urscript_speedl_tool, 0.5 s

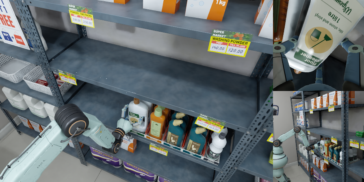R -22 919 776, 45 -1 89, -89 -1 45, 101, tips 0 -63 146, 48 31 147, -46 31 146. Base. Camera 1071, 0 69 72, 100 0 0

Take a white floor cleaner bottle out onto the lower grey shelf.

speedl(in_tool([-0.004, 0.000, 0.001, 0.00, 0.00, 0.00]), a=5)
rq_move(100)
set_thumb([0.000, 0.000, 0.000])
set_index([0.000, 0.000, 0.000])
set_middle([0.000, 0.000, 0.000])
set_base([0.000, 0.000, 0.000])
